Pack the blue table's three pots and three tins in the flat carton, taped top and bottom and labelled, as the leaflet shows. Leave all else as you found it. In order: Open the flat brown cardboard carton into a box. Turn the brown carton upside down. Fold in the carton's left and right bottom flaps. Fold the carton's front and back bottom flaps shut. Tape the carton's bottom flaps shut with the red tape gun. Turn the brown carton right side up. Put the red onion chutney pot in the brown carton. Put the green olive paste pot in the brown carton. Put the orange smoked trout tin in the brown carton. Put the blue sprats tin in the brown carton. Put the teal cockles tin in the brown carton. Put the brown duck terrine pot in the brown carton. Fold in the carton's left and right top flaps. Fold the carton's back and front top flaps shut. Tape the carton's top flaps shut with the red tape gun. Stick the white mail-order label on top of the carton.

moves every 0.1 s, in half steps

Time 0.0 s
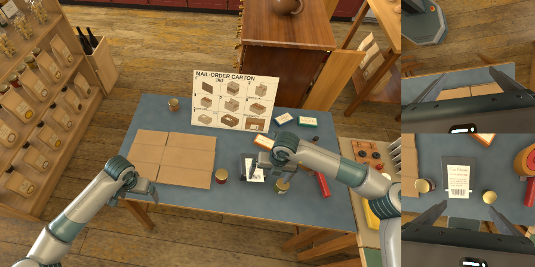C555 R561722345500600500599500484128e633664301 L431724326500600500401500516128e386670255

R502498497 L501498498
R501494498 L502492497
R501480498e494484501 L502480497e502482504
R501462498e494468501 L502462497e502468504
R502448497e494456501 L501448498e501458506
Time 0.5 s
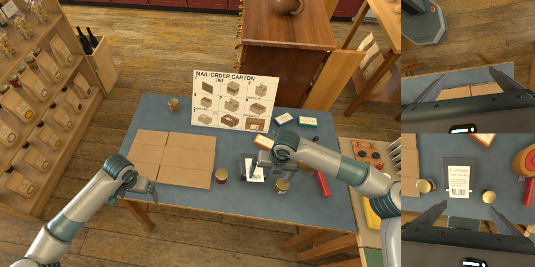C555 R561719346500600500599500484128e633661301 L431722326500600500401500516128e386667255

R502446497e496454502 L502446497e503454507
R502444497e496452502 L502444497e501450506
R502446497e496450502 L501444498e502446504
R502446497e496450502 L501444498e502446504
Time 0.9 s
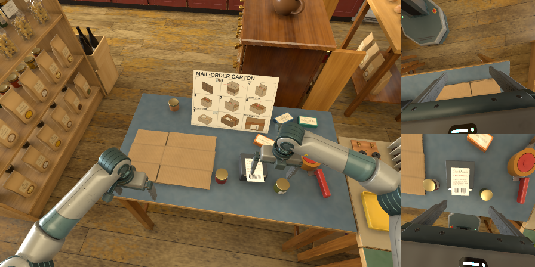C555 R561709346500600500599500484128e633652301 L431712326500600500401500516128e386658256

R502446497e496448502 L501444498e502446504
R502450497e496450502 L502448497e502446504
R502460497e496458502 L502460497e501450503
L502476497
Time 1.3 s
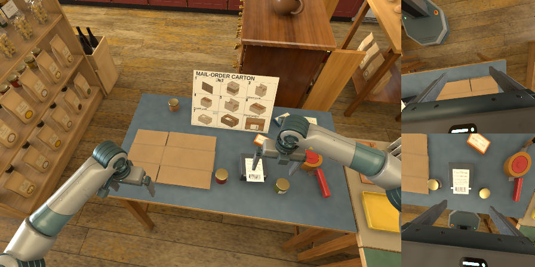C555 R561700345500600500599500484128e633642301 L431703326500600500401500516128e386648255

R501492498
hold
hold
hold
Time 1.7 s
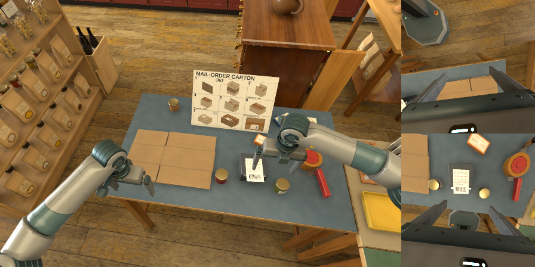C555 R561700346500600500599500484128e633642301 L431702326500600500401500516128e386647255

hold
hold
B501504501
B503510502
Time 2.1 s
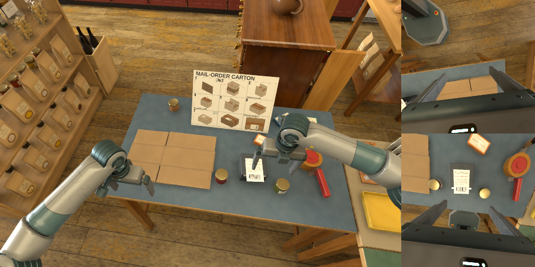C555 R560700346500600500599500484128e632641301 L430701326500600500401500516128e385647255

B506518504
B508525506
B510533507
B511539508
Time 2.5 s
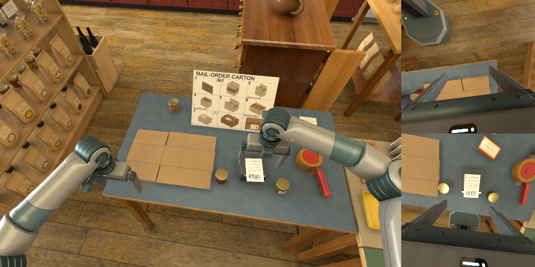C555 R546700352500600500599500486128e620641307 L416702330500600500401500514128e375647258

B513545509
B515549511
L501498498 B516554512
B517558513
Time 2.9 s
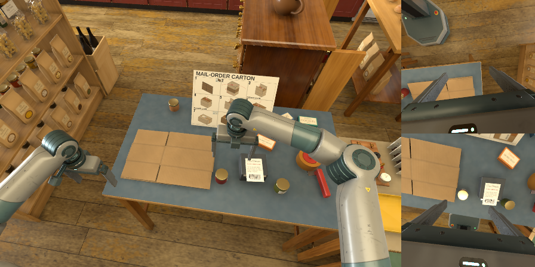C555 R519700362500600500599500489128e597641319 L391702336500600500401500511128e353647262

B518562513
B518564514
B518565514
B519565514
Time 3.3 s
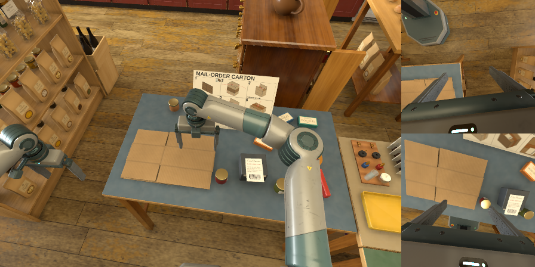C555 R485700373500600500600500493128e566641333 L358702341500600500400500506128e324647266

B519564514
B519563514
B518561514
B517559513
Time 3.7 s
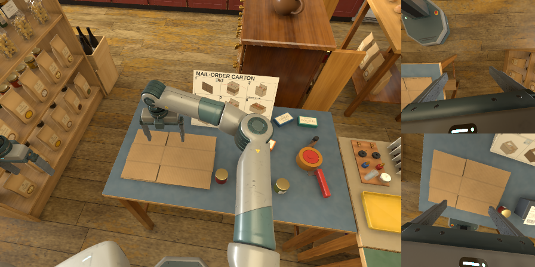C555 R452700383500600500600500497128e534641346 L326702346500600500400500502128e295647269

B516555512
B515550511
B513544510
B511538508
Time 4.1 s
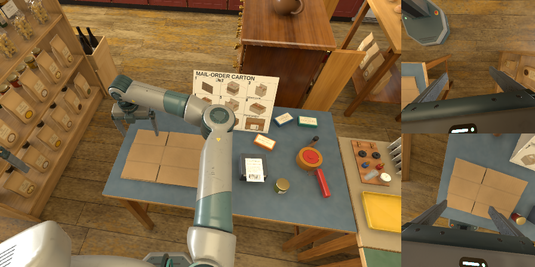C555 R426700389500600500600500501128e508641356 L301702348501600500400501499128e271647270

B509532507
B508525505
B506518504
B503511502
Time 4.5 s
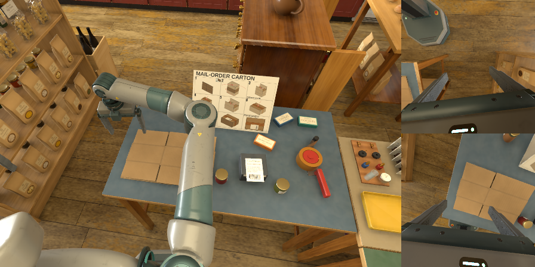C555 R414700392500600500600500502128e494641361 L290702349501600500400500498128e259647271

hold
hold
hold
hold
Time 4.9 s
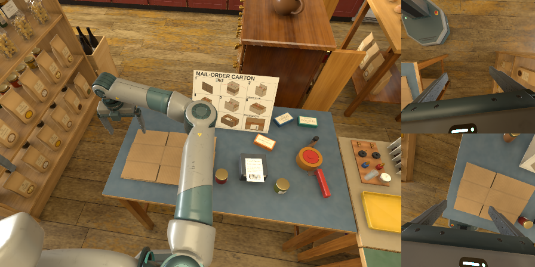C555 R414700392500600500600500502128e493641361 L290701349500600500400500498128e258647271

hold
hold
hold
hold
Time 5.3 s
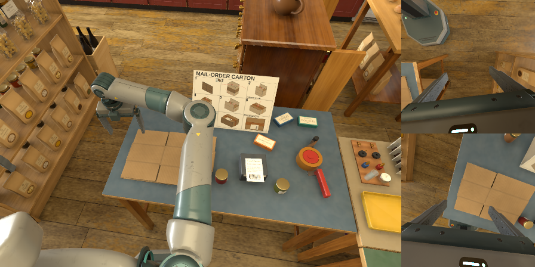C555 R414700392500600500600500502128e493641361 L289702349500600500400500498128e258647271

hold
hold
hold
R492514483490508510460 L501498498500500500460
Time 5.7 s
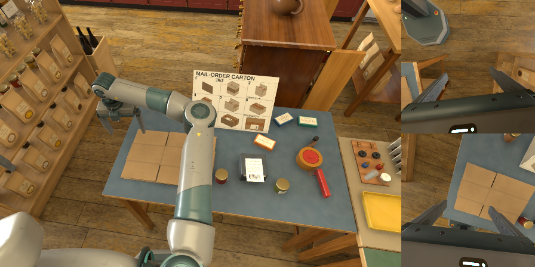C555 R414700392500600500600500502127e493641361 L290702349500600500400500498128e258647271

R482532469481516521460 L502498497500500500460
R474546453470526530460 L504498498500500500460
R467548446463534537482 L504496498500500500482
R457544442451546544500
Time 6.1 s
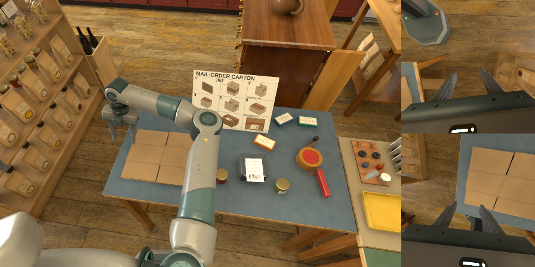C555 R408708384479596483597518483070e498652361 L290702349500600500400500498070e258647271

R450534445446556548500
R450520456444562547500
R455506474445564542500
R462492496443568541500
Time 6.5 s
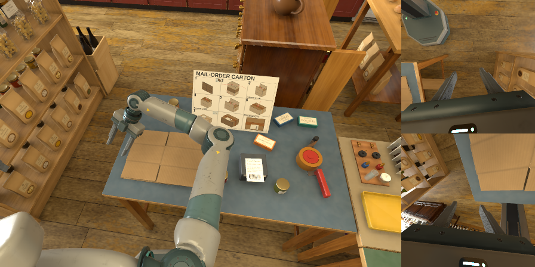C555 R399712377444576468575529440070e508671357 L290702349501600500400501498070e258647271

R467484516443572538500
R477480538445574535500
R487478554447574532500 L506498499
R501478573448574530500 L518504505500508500500
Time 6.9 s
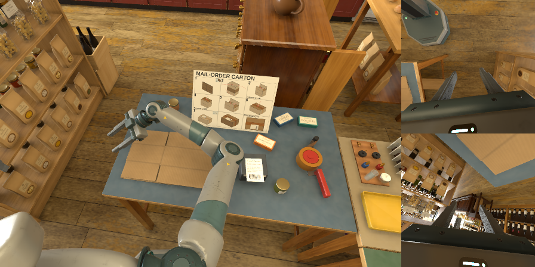C555 R395708385417552479533514407070e518685350 L290702349501600500400501498070e258647271

R514478587447576529500e551542464 L536512515500518500500
R528482598448578527500e555528465 L566524530502532501500
R542488606449578526500 L595534545503544499500
R559494612450578524500 L616542554503554499500
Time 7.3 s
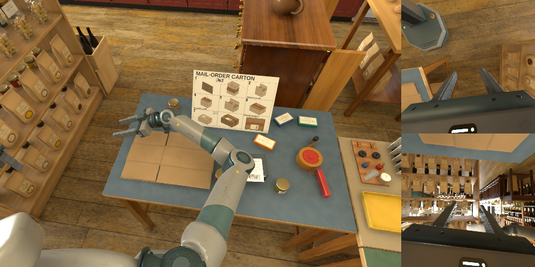C555 R400706403406534508485483403070e528691344 L303707355501600500402501519070e260646279

R571500616451578522500 L619546556501556498500
R572504597459568518500 L603540548501548498500
R563506574468554515500 L582530536502538497500
R557508555473542511500 L563522528502530497500e525498556
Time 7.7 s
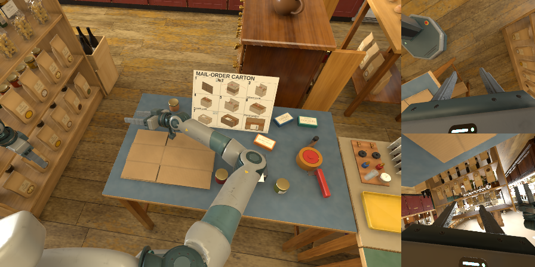C555 R412707420412530537453457423070e537686341 L320714364501600500411501546070e266647296

R553508550474538509500 L558520525502528497500
R557508548476538508500e520468499 L557520526501528498500
R560512543477538509500e515508488 L557520526503526499500
R562514540477538509500e508550477 L557520526503526499500
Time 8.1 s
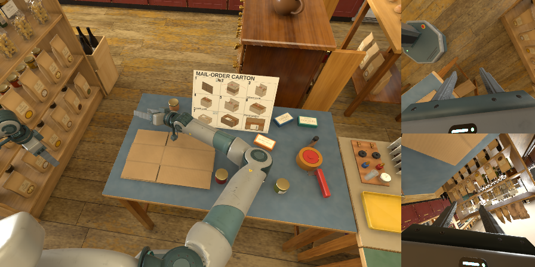C555 R422709429421532552440444443070e541681340 L330718369502600500421501561070e270647305

R564516538476538508500e501564474 L558518525503526499500
R582522543470546509500e501568470 L569524530501532498500
R613534550461560512500e502568465 L590532542501544498500
R641544549455574513500e506564463 L608542551501552498500
